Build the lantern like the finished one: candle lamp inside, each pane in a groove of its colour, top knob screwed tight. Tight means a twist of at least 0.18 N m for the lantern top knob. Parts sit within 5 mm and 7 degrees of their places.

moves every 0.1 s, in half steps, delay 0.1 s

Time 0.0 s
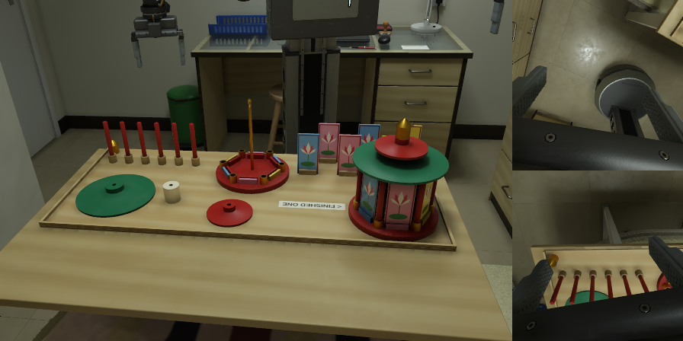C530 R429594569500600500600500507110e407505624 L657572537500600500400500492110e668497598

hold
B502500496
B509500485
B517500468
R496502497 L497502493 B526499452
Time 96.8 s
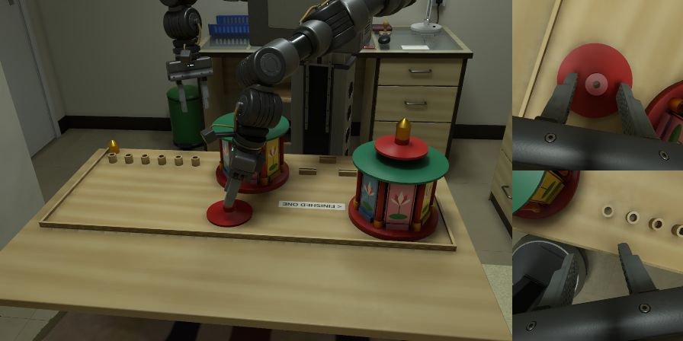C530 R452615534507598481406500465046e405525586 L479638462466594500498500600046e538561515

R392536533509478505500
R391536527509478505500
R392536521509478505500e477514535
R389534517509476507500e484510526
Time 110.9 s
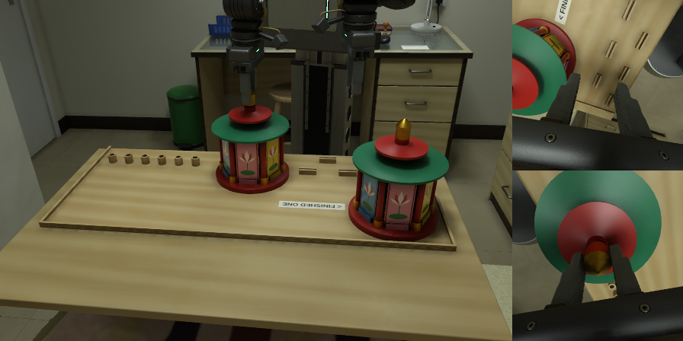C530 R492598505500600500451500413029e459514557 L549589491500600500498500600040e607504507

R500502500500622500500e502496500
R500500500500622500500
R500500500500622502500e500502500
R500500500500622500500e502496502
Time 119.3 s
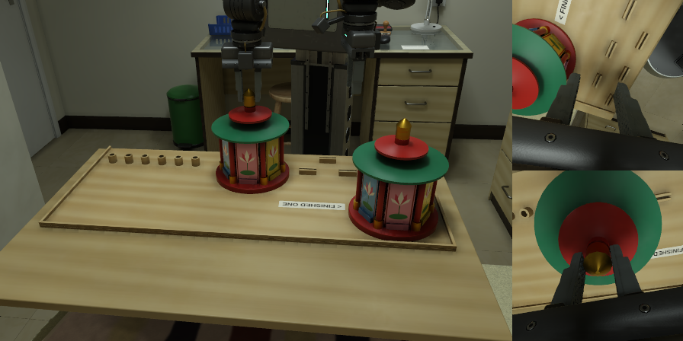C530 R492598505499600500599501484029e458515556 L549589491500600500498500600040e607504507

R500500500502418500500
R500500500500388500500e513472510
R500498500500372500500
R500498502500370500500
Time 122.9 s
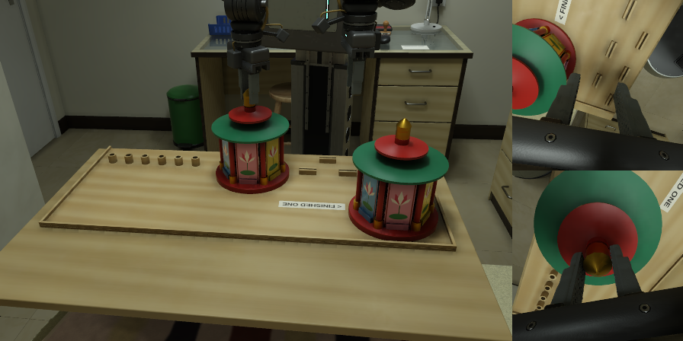C530 R492599505500600500535500406029e464506560 L549589491500600500498500600040e607504507

R498500500500632500500
R498500500500632500500
R498500500500632502500
R498500500500632502500
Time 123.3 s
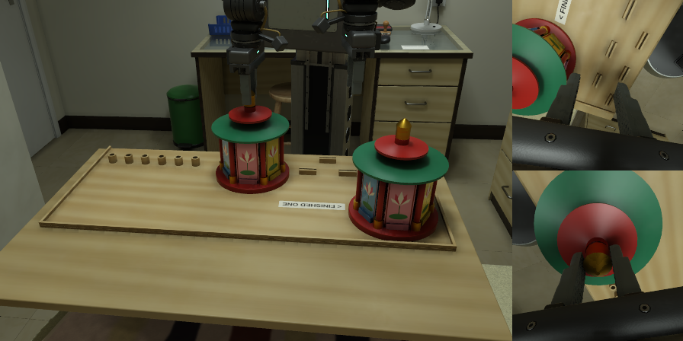C530 R492599505500600500459500409029e461510558 L549589491500600500498500600040e607504508

R500500502500632502500e489520494
R500500502498630500500e494504499
R500500502498632500500e498500500
R500500502500632500500e500500500
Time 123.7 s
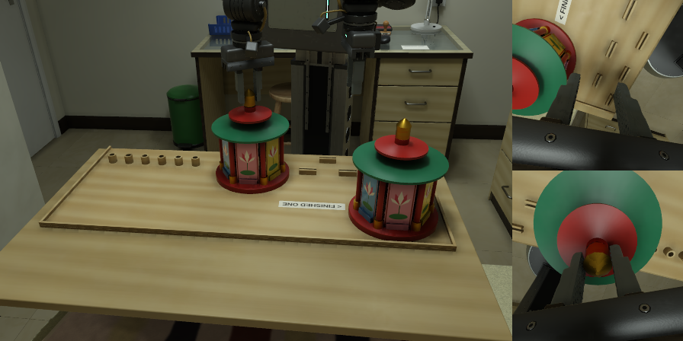C530 R492599505500600500403500476029e459514556 L549589490500600500498500600040e607504507

R500500502500630500500e502500498
R500500502500630500500e502496500
R500500502500630500500e500502498
R500500502500632500500e502502498
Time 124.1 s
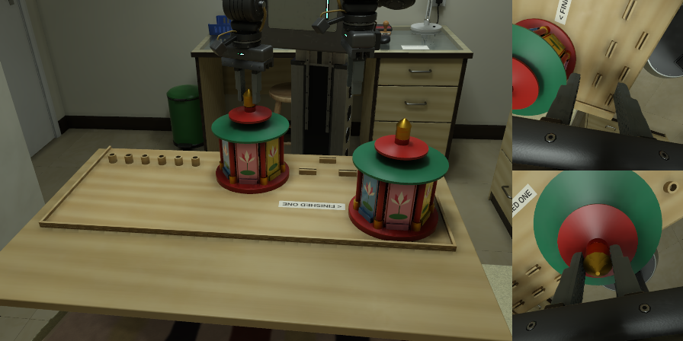C530 R492599505500600500427500568029e459514557 L549589491500600500498500600040e607504507

R500500502500632500500e502498500
R500500502500630500500e504496501
R502500500500630500500e502502498
R502500500500632500500e502502498
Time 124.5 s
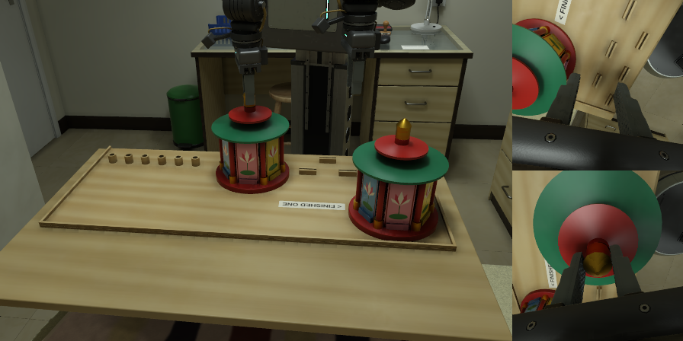C530 R492599505500600500498500600029e459514557 L549589491500600500498500600040e607504507

R502498500500630500500e502500498
R500498500500632500500e500502498
R500498500500632500500e500502498
R500498500500632500500e500500500
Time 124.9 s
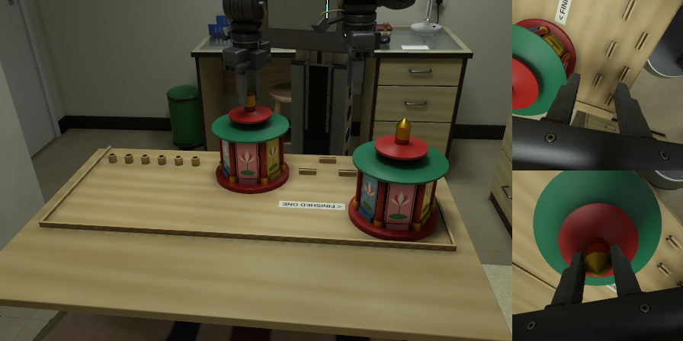C530 R492599505500600500583500555029e459514556 L549589491500600500498500600040e607504507

R500498500500626500500e498502500
R500498500500604500500
R500498500500572502510
R500498500500520500507
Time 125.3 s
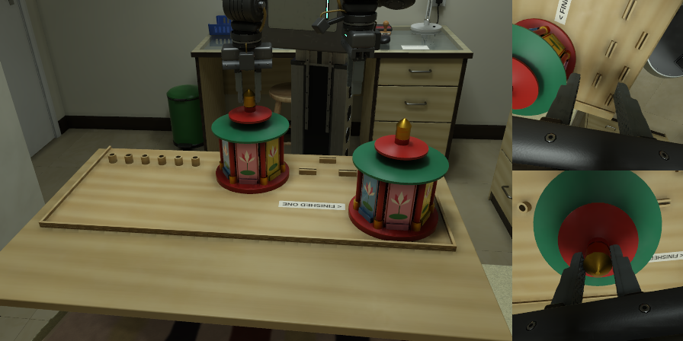C530 R492599505500600501599500488029e459516556 L549589491500600500498500600040e607504507

R500498500500470500500
R500498500500418500500
R500500500500386500500e513472510
R500500500500372500500
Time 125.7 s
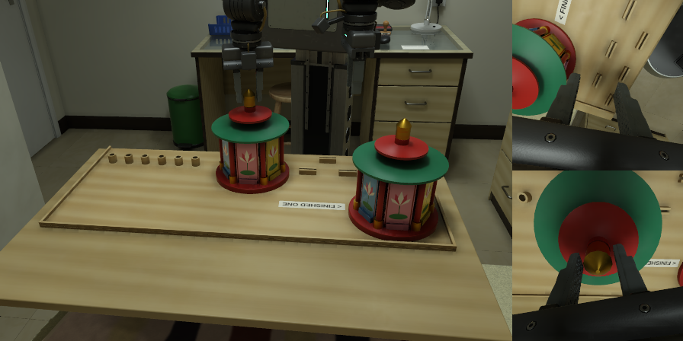C530 R492599505500600500595500531036e460513557 L549589491500600500498500600040e607504507

R500500500500368500500
R500500502500368500500e516470512
R500500502500370500500
R500498502500370500500
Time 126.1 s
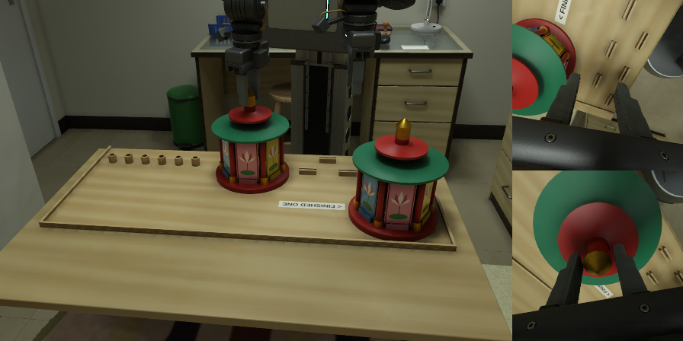C530 R492599505499600500546500589036e462509558 L549589491500600500498500600040e607504507

R500498500500368498500e506490503
R500500500502370500500e500500500
R500500500500370500500e496504497
R500500500500368500500e502498500
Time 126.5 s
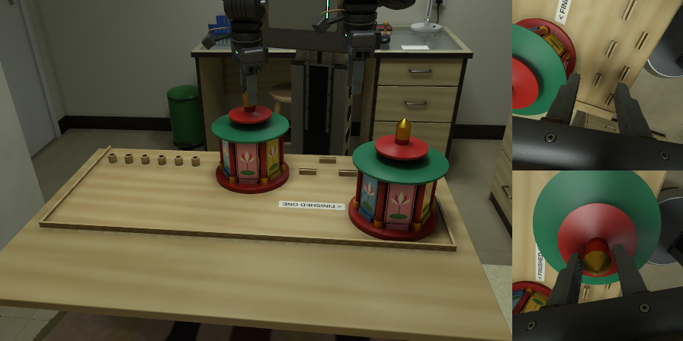C530 R492599505499600500459499591036e464506559 L549589491500600500498500600040e607504507

R500500500500368500500e500498500
R500500500500368500500e500500500
R500500500500368500500e498502500
R500500500500370500500e502498502
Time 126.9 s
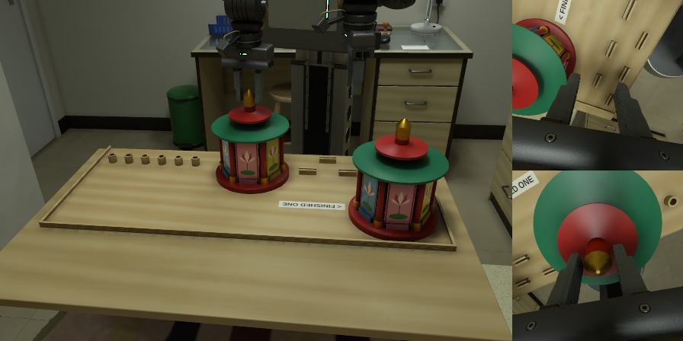C530 R492599505499600500403499525036e464506559 L549589491500600500498500600040e607504507

R500500500500368500500e502496502
R500500502502370500500e500500500
R500498502502370500500e498502498
R500500500500368500500e496504499
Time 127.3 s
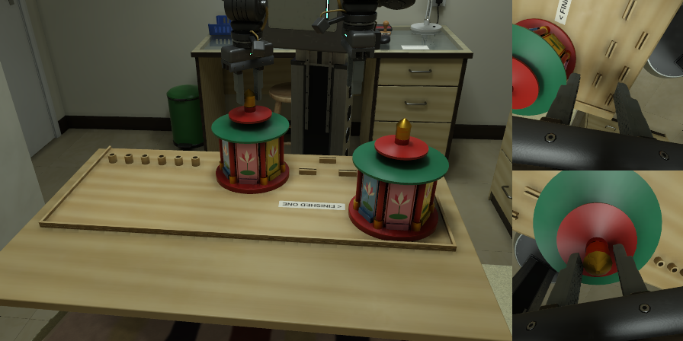C530 R492599505499600500420500440036e465505560 L549589491500600500498500600040e607504507

R500500500500370498500e500498502
R500500500502368498500e502498502
R500498500500368500500e502498500
R500500500500366500500e498502500
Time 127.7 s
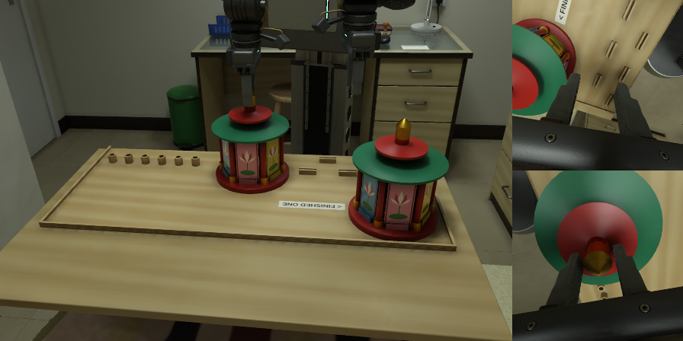C530 R492599505500600500509500400036e465505560 L549589491500600500498500600040e607504507

R500500500500372500500
R500500500500396500500
R500498500500426500500
R500498502500460500500
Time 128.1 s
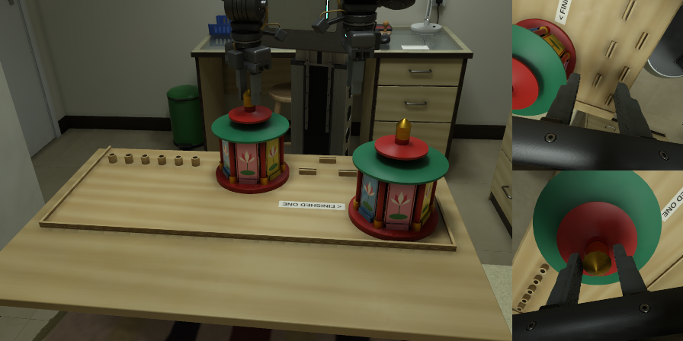C530 R492599505499600500569500427036e466504560 L549589491500600500498500600040e607504507

hold
hold
hold
R500502500500522500490
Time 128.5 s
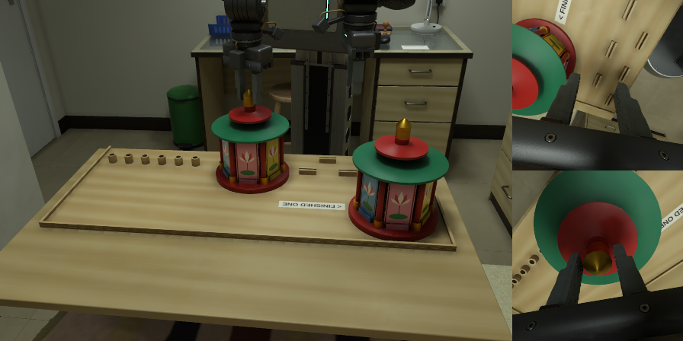C530 R492598505500600500577500436036e467503561 L549589491500600500498500600040e607504507

R500502500500550500500
R500502500500586500500
R500500500500612500500
R500502500500626500500
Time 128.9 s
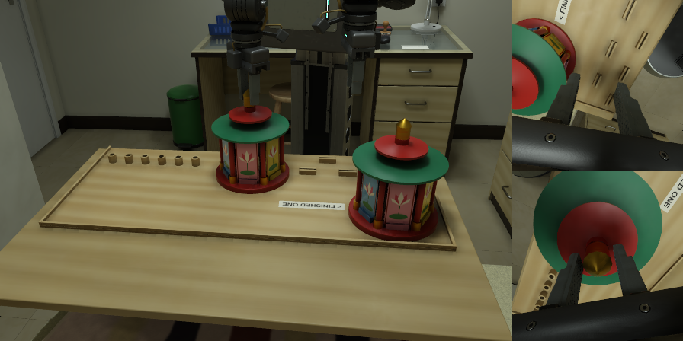C530 R492599505500600500535500406036e464506559 L549589491500600500498500600040e607504507

R500500500500630500500
R500500500500630500500
R500500500500632500500
R500500500500630500496
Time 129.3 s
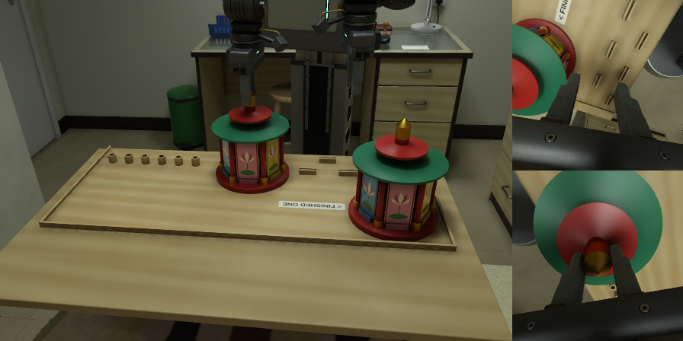C530 R492599505500600501450500414029e460512557 L549589491500600500498500600040e607504507

R500500500500632502500e493516495
R500500500500630500500e498502500
R500500500498632502500e502494502
R500500500498632502500e500500500
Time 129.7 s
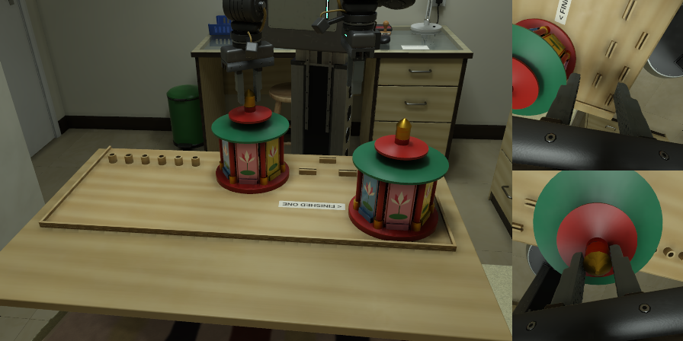C530 R492599505500600501403500475029e459514556 L549589491500600500498500600040e607504507

R500500500500632500500e498502500
R500500500500632500500e502500500
R500500500500630500500e500500500
R500500500500632500500e498502500
